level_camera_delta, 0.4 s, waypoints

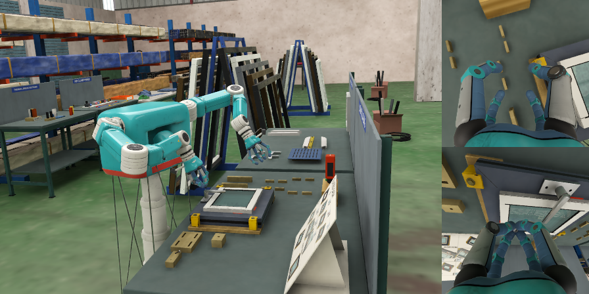R -103 547 1703, 42 91 -3, 72 -32 62, 5, tips 0 -9 123, 9 0 123, 0 9 123, -9 0 123. L 180 535 2026, 49 82 -31, 12 -41 -90, 60, tips 0 37 123, 36 0 123, 0 -37 123, -37 0 123. Base. Camera 712, -1 22 97, 100 5 0

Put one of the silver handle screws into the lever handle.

R504515598488499542495t500504498i493499496m500493497r508499496 L500500500500500500501t500500500i500500500m500500500r499500500 B500500500
